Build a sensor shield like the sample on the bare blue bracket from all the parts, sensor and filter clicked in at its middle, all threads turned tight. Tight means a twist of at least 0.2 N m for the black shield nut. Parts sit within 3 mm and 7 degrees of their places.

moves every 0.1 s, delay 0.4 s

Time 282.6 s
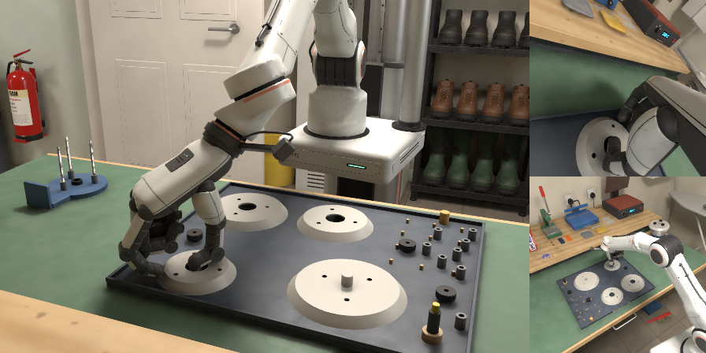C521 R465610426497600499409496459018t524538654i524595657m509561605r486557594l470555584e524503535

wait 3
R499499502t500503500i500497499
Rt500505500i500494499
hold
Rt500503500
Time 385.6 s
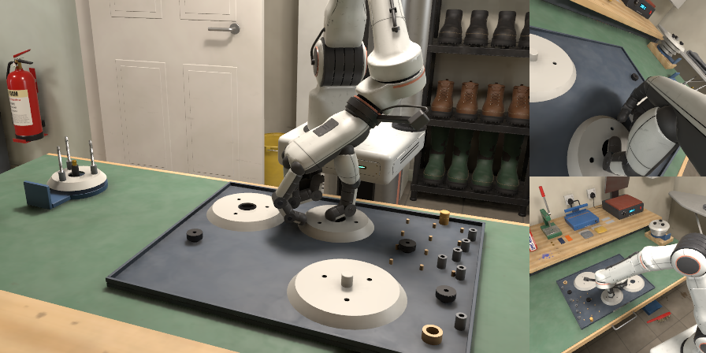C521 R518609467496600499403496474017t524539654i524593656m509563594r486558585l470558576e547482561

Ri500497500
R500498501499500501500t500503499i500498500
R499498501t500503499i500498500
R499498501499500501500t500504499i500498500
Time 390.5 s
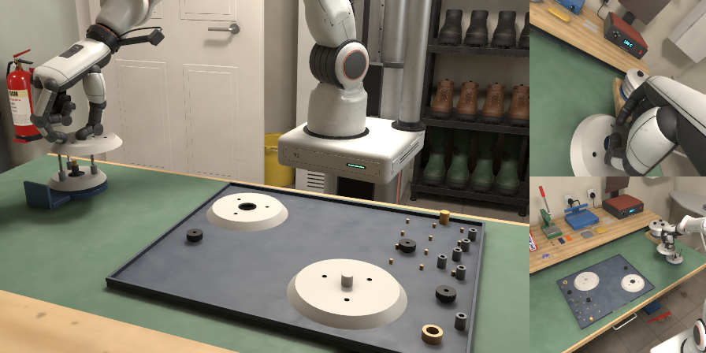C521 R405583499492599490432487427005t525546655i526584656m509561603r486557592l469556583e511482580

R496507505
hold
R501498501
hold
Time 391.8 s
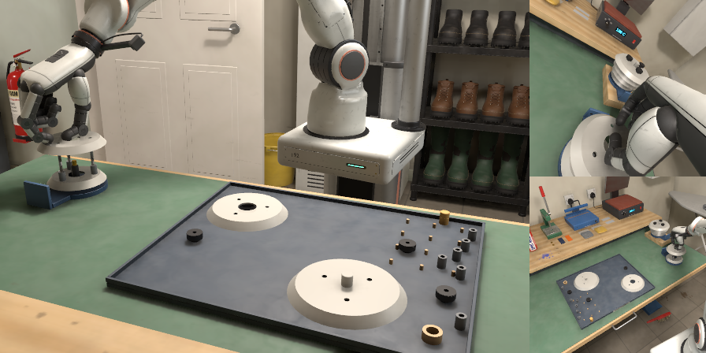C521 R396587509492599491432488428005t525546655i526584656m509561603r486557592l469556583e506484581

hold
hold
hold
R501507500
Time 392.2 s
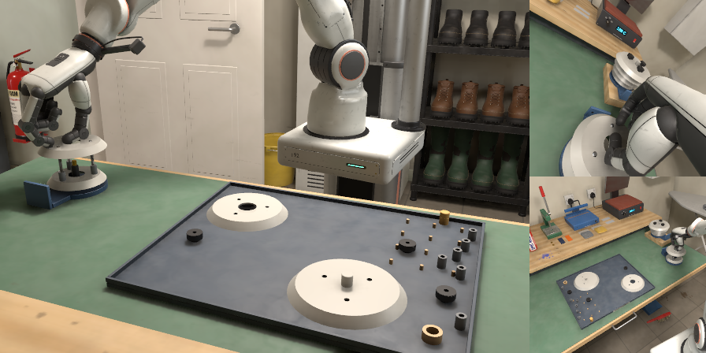C521 R396589509492599491432488428005t525546655i526584656m509561603r486557592l469556583e505484581

R501515500
R501518501
R501514501
R501507501
R501502501
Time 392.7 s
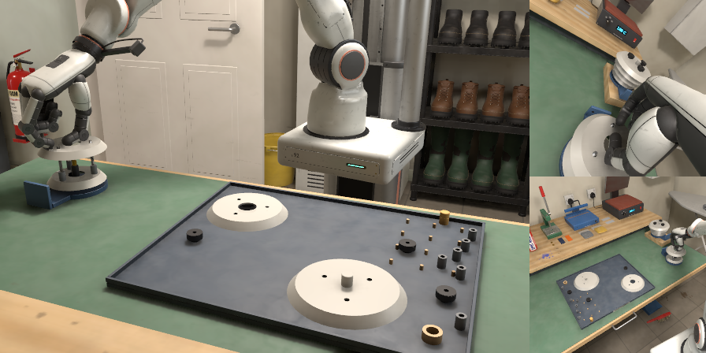C521 R396592509492599491432488428005t525546655i526584656m509561603r486557592l469556583e504485580

hold
hold
hold
hold
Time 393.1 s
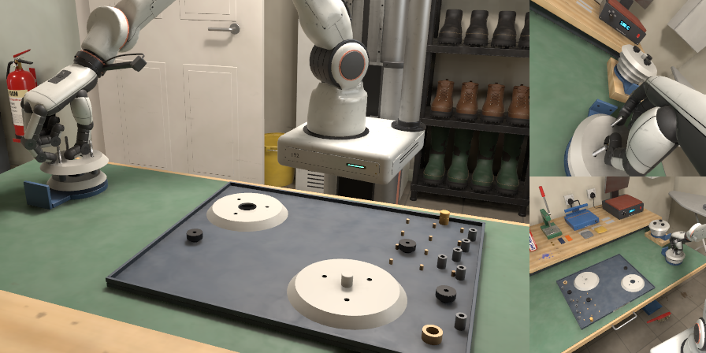C521 R396597509492599491432488428005t525546655i526584656m509561603r486557592l469556583e502486579

Rt500499500i500503501m500500501l501500501
Rt500496500i499506501m500500502r500500501
R501498500t500494500i499509501
Rt500494499l500500501
Ri499504500
Rt500499500
R501499501
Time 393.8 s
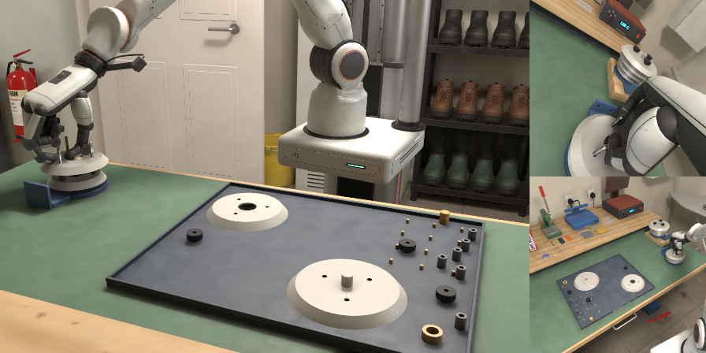C521 R396597509492599491432488428010t525544655i525588657m509561605r486557593l470556584e502486579

hold
hold
R501496501
R501485501
R501474500
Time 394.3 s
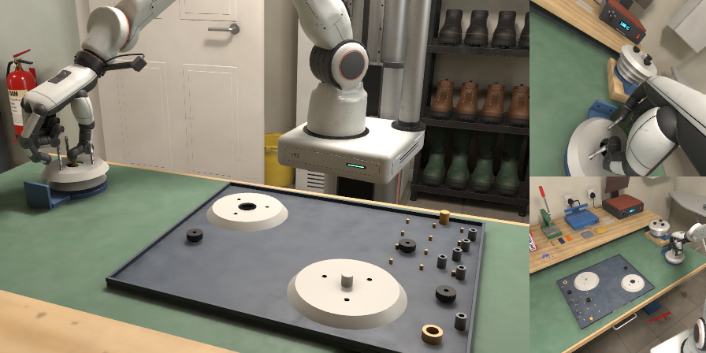C521 R396597509492599491432488428017t524539655i524594657m509561605r486557593l470556585e502486579

R501470501
R501472501
R501483501
hold
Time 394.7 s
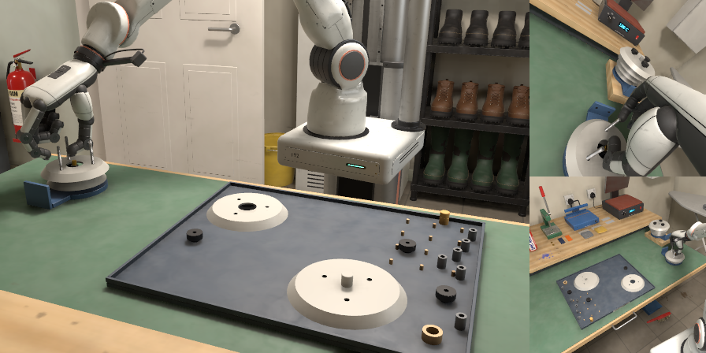C521 R396591509491599491432488428017t524540655i524594657m509561605r486557593l470556585e505485580

R501500500
hold
hold
Rt500496505i500504506m499500506
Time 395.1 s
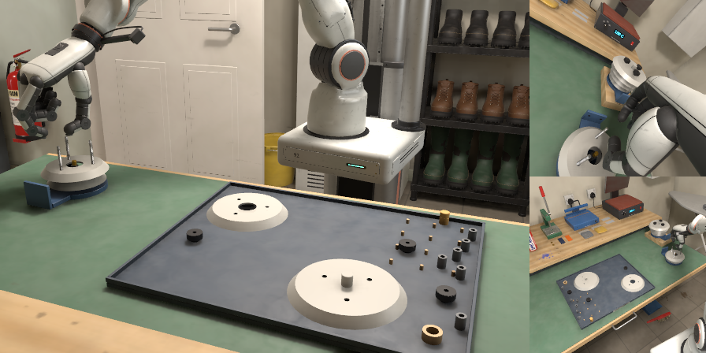C521 R396584509492599491432488428017t524540655i524594657m509561605r486557593l470556585e507483582

Rt500482517i499521518m498506529
Rt500467522i501540521m497535560
Rt500459516i508542513m497568564
Rt499464504i506529502m499579540
Rt497479498i508514498m503554512
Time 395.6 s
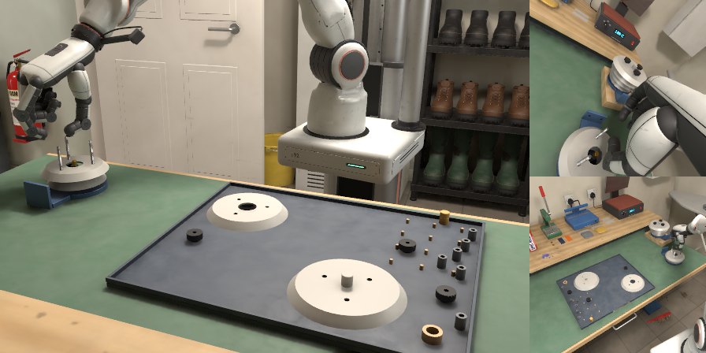C521 R396584509492599491432488428026t525534662i523601666m508561615r486557593l470556585e507483582

Rt497490497m503525500
Ri503503499
hold
hold
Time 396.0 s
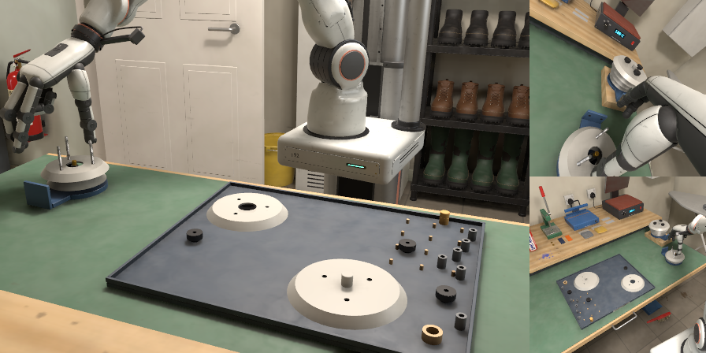C521 R396584509492599491432488428134t523488677i530646678m507642679r486557593l470556585e507483581

R507488499500498500500t500508501i500494501m501497499
R515478497500495500500t500514501i500488501m501491499
R530477494500491500500t500516501i500485501m500488500
R543487491500488500500t500513500i500488500m500487500
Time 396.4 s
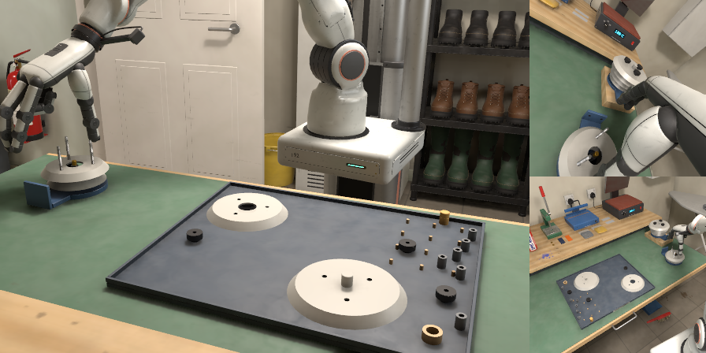C521 R396584509492599491432488428136t521485675i533649677m508649678r486557593l470556585e507483582

R550495489500486500500t500513500i500488500m500487500
R551502488500484499500t500514500i500489500m500488500
R552506488500484499500t500515500i501488500m500488500
R553506488500484499500t500512500i501488500m500488500
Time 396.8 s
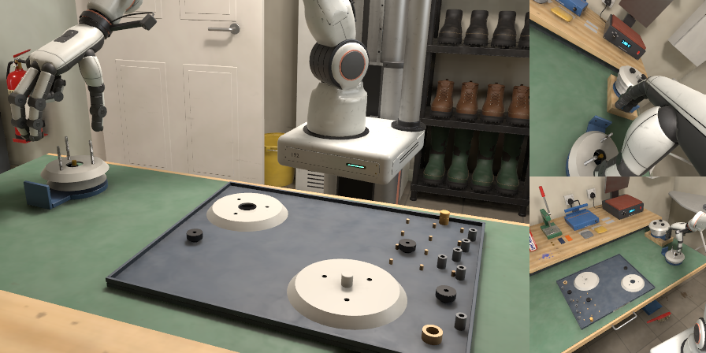C521 R408577506492599490441488420111t521502677i533632678m509636678r486557594l470556585e515479584

R553505488500484498500t500510500i500488500m500488500
R553505488500484498500t500509500i500488500m500488500
R552506488500484498500t500508500i500488500m500488500
R553506488500483499500t500508500i500488500m500488500
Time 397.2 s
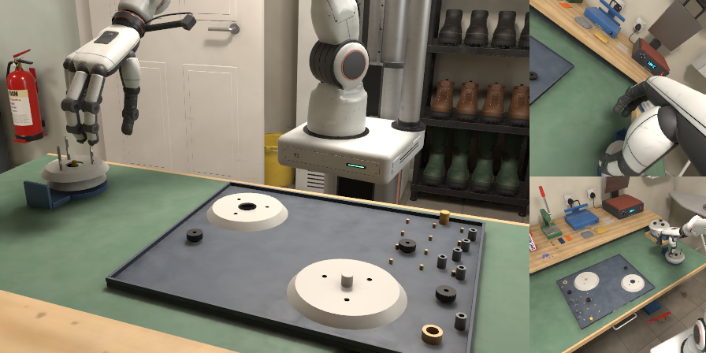C521 R430578501493599489461488409078t521519676i534618678m509621678r486557594l470556585e524476587

R552506488500483499500t500508500i500488500m500488500
R553506488500484498500t500509500i500488500m500488500
R552506488501485498500t500509500i500494500m500489500
R552506488500484498500t500508500i500496500m500495500
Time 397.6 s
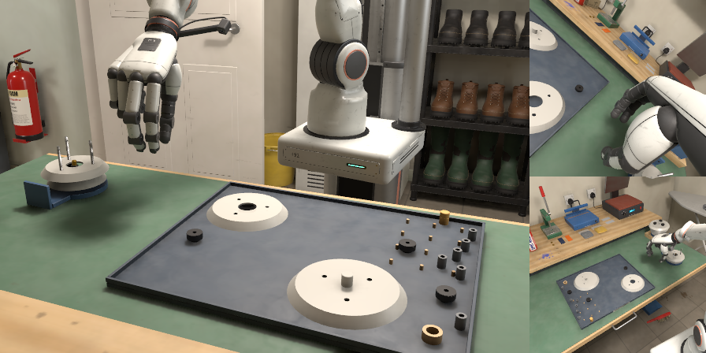C521 R453581495496599489484488402053t521529677i534602678m509605678r486557594l470556585e531475589

R553506488500483499500t500503500m500496500
R552505488500484499500t500499500m500500501
R552506488500484498500t500503499i499497499m500497499r500500499l500500499
R552506488500484498500t500502500i500499500m500499500r500499500l501500500
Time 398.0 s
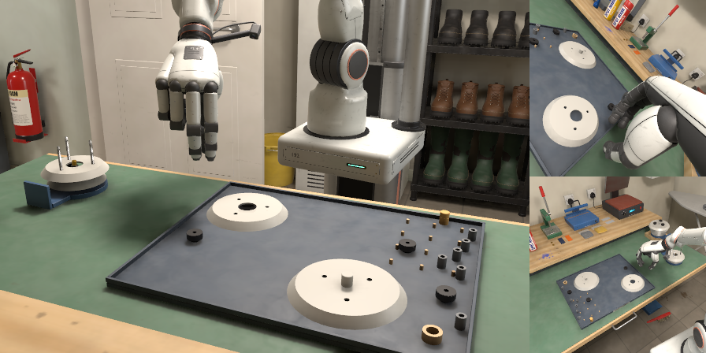C521 R476583490499599489508489401031t521540677i534592678m509592678r486557594l470556585e536474591

R552506488500484498500t500504499i500498499m500498499
R553505488500484498500t501507498i500497499m500497499r500500497l501500497
R552505488500484499500t500500501i500501500m500501500r500500501l500500501
R552506488499484499500t500498501m500501501r500500501l500500501
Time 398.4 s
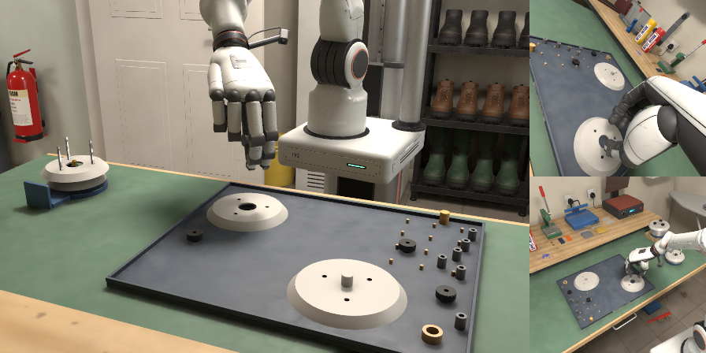C521 R498586485502599490531490405026t521542676i533589678m509590677r486557593l470556584e538474591

R551506488499484498500m500502501
R552505487500484498500
R551505487500485499500
R553506488500484499500
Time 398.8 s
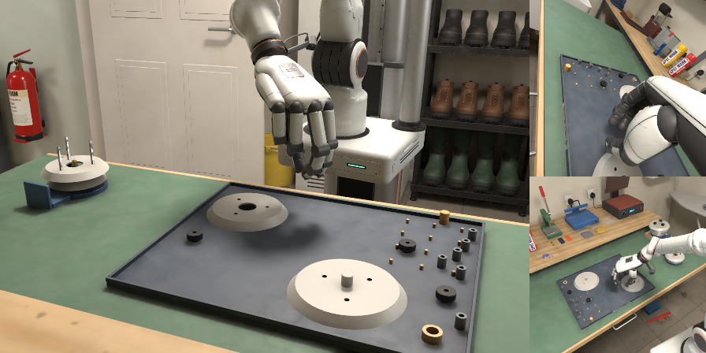C521 R521589479504600491553491415024t522544676i534589678m509590677r486557593l470556585e538474588

R553505488499484498500
R551505488499484498500
R550505488500485498500
R547505489500486498500
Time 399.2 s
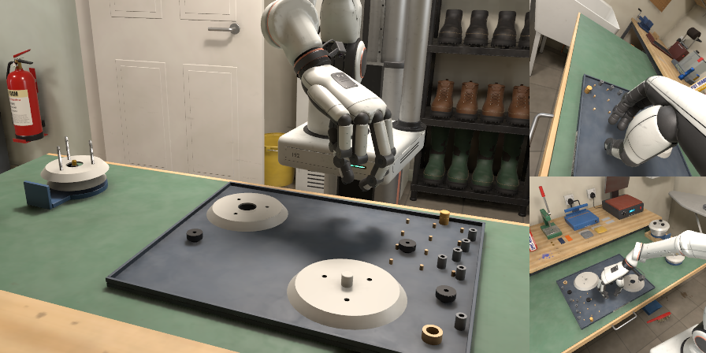C521 R544591474506600494571491430026t522543677i534590678m509590678r486557594l470556585e539475581

R539504491499488499500
R528502493499492499500
R514500497499496498500
R504500500
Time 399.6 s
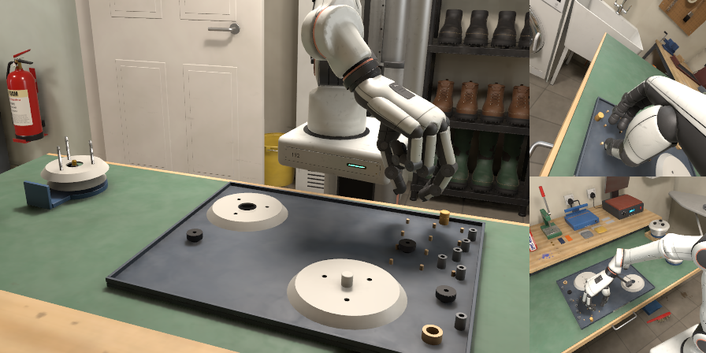C521 R565594469508600496585491448026t522543677i534590678m509590678r486557594l470556585e540478571

hold
hold
hold
hold
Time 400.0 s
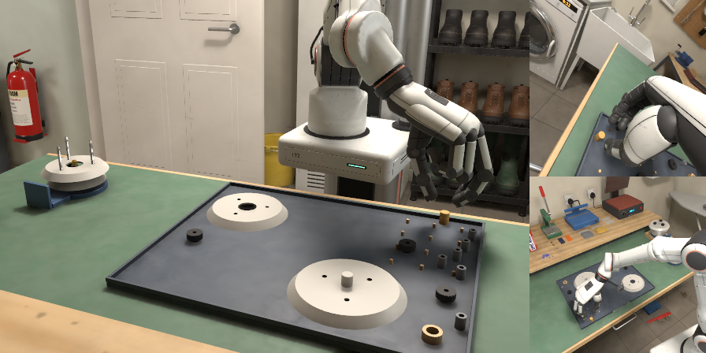C521 R573595467509600496589490456026t522543677i534590678m509590678r486557594l470556585e542479567

R499499501
R498499501
hold
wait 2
R501507506
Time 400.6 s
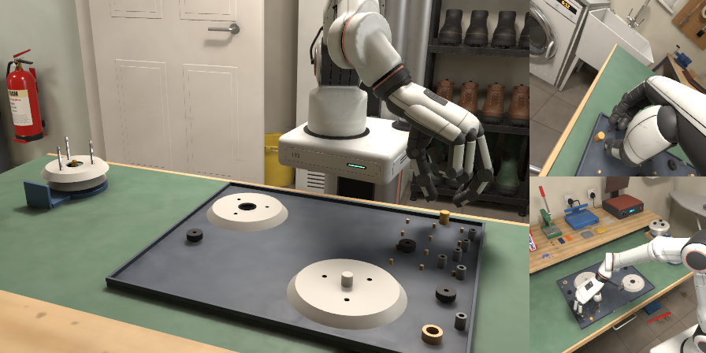C521 R573595467510599496589490455026t522543677i534590678m509590678r486557594l470556585e542479567

R503516509
R503520508
R501519505
R500511503
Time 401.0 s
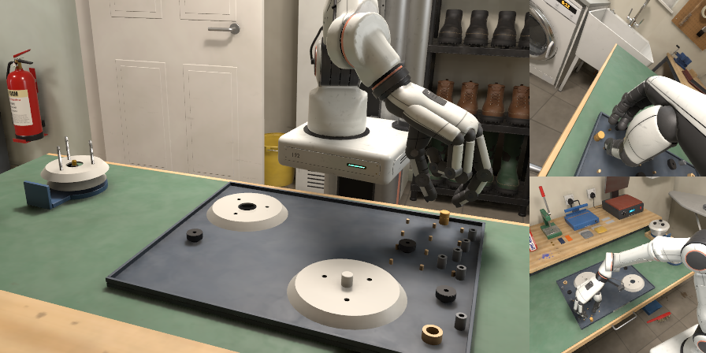C521 R573596467509599496589490455026t522543677i534590678m509590678r486557594l470556585e542479567

R500503501500500500500
R499498501
hold
hold
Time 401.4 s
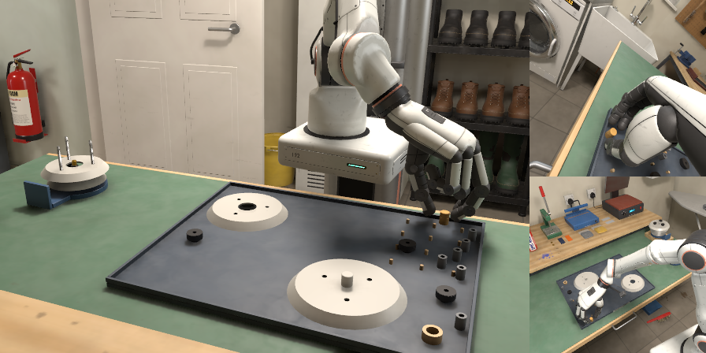C521 R574604470510599496589490455026t522543677i534590678m509590678r486557594l470556585e542480564

hold
Rt500505500i500496500m500495500
hold
Rt500505500i500495500m500495500
Rt500504500i500495500m500495500
Rt500504500m500495500
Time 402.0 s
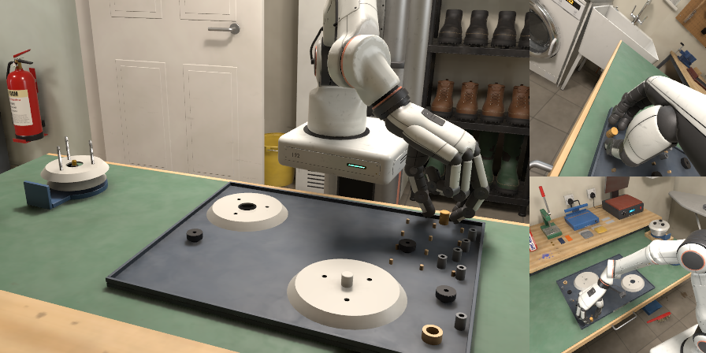C521 R574604470509599496589490455026t522543677i534590678m509590678r486557594l470556585e542480564

Rt500504500i500495500m500495500
Rt499504500i500495500m500495500
Rt499499500i500495500m500499500
Rt500504499i499498499m500498499
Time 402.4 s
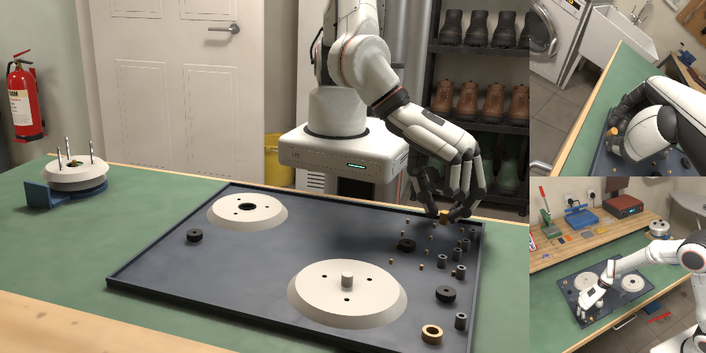C521 R574604470509599496589490455013t522549677i534584678m509583678r486557594l470556585e542480564

Rt501513496i498496498m499494497r500501497l500500497
Rt502521493i498493497m499491496r500500496l501500496
Rt502516495i499494498m500493497r500500496
Ri499492497m500493497r500500496l501501496
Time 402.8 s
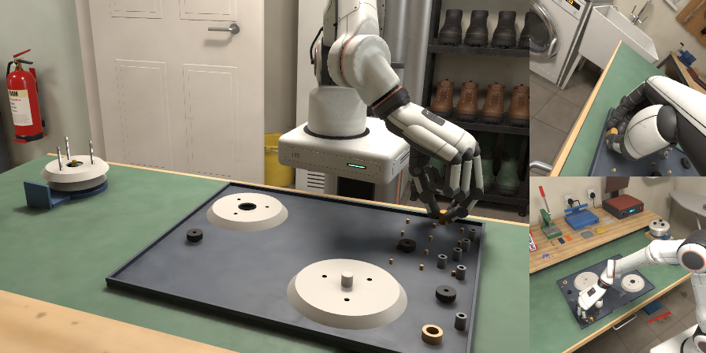C521 R574603470509599496589490455008t521550677i534579678m509580679r486557594l470556585e542480564

Ri498491497r500500496
Rt500515495r500500496l501501497
Rr499501496l500501497
hold
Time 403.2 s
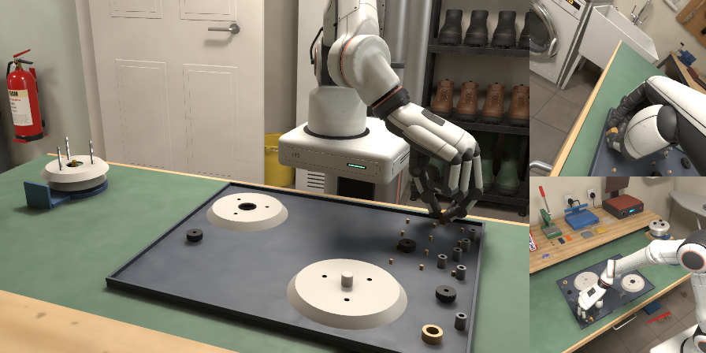C521 R574604470509599496589490455004t522554676i534580678m509578677r486557590l470556581e542480564

R499493501t501516495i498491497r500501496l500501497
R497481502500502500500m500493497r500501496l500501497
R486474505500505500500t501517494i498490496l500501497
R469477510500508500500t501518494i498489496r499502498l500501498
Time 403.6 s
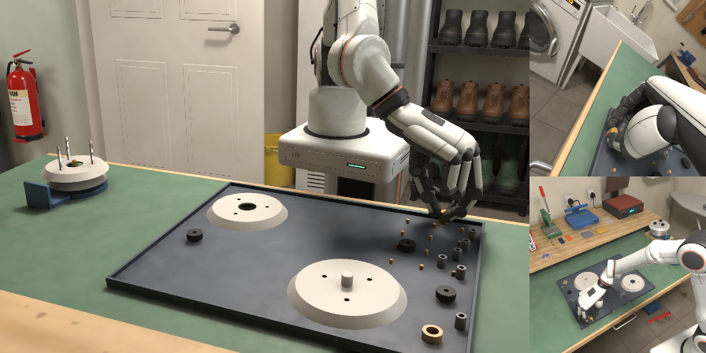C521 R574604470509599496589490455004t522554676i534580678m509577677r486557585l470557577e542480564

R456484513500511500500t501519493m499492496
R450490514500512500500t501520493i497488496m499491496r499502499
R448493514501513500500r500502499
R448494515501514501500
